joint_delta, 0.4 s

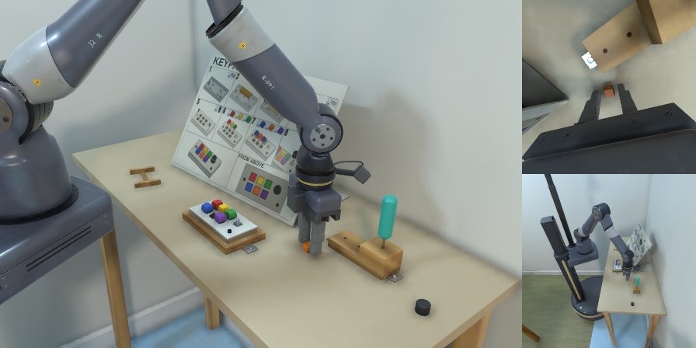R joints 60 57 81 1 42 -20, 315 -421 818, 0 1 -100, -64 -77 -1, 34. Torso joints 533. Camera -389 -670 1308, 81 40 -43, 45 -89 1

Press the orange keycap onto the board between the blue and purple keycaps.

R500505500500495499501
